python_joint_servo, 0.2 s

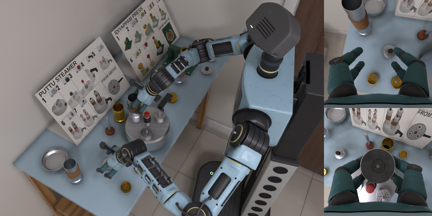R joints 57 13 -66 100 27 -96 155, 525 15 940, 55 3 -83, 7 -100 1, 40, tips 19 -28 130, 19 28 131, -19 28 131, -19 -27 131. L joints 28 57 -38 110 42 -65 123, 555 280 880, 57 -7 -82, -12 -99 0, 65, tips 19 41 131, 19 -41 131, -19 -41 131, -19 41 131. Torso joints 693. Base. Camera 187 820 2022, 16 -59 -79, -96 -26 0
right.servo_j([0.995, 0.225, -1.161, 1.754, 0.479, -1.673, 2.701])
right.gripper.move(0.040)
right.move_thumb(0.019, -0.028, 0.130)
right.move_index(0.019, 0.028, 0.131)
right.move_middle(-0.019, 0.028, 0.131)
right.move_ring(-0.019, -0.027, 0.131)
left.servo_j([0.492, 0.993, -0.657, 1.914, 0.741, -1.130, 2.153])
left.gripper.move(0.065)
left.move_thumb(0.019, 0.041, 0.131)
left.move_index(0.019, -0.041, 0.131)
left.move_middle(-0.019, -0.041, 0.131)
left.move_ring(-0.019, 0.041, 0.131)
torso.move(0.693)
base.move(0.000, 0.000, 0.000)

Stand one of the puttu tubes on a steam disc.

right.servo_j([0.982, 0.226, -1.170, 1.749, 0.466, -1.657, 2.704])
right.gripper.move(0.025)
right.move_thumb(0.019, -0.014, 0.127)
right.move_index(0.019, 0.005, 0.123)
right.move_middle(-0.019, 0.005, 0.123)
right.move_ring(-0.019, -0.006, 0.124)
